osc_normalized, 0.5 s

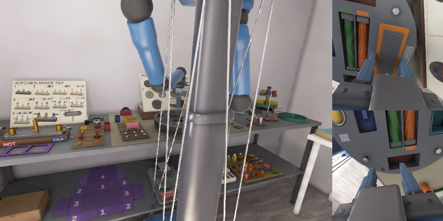R 287 -199 131, 3 1 -100, 93 -38 2, 51. L 462 -138 132, 0 1 -100, 91 -42 -1, 49. Base. Camera -625 334 422, 91 -32 -28, -32 -95 4

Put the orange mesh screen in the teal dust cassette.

[0.131, -0.725, -0.003, -0.044, -0.034, 0.000, -0.10, -0.028, -0.102, -0.145, 0.000, 0.000, 0.000, 0.07, 0.000, 0.000, 0.000]
